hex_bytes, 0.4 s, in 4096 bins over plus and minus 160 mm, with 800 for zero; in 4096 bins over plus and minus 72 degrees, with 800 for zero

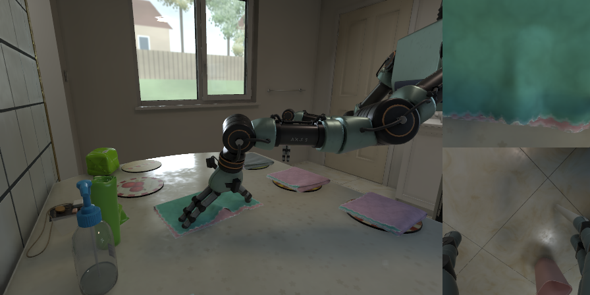R 377 368 1291, 0 100 0, -29 0 -96, 126, tips 0 -75 146, 12 74 147, -12 74 147. L -11 312 546, -20 95 23, 81 3 58, 126, tips 0 101 127, 12 -99 131, -12 -101 129. Camera 1074, 0 24 97, 100 1 0

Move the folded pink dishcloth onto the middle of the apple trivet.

8017FA9E18008008000008008008008008008008008008007FF8047FE800800800000800800800800800800800800800
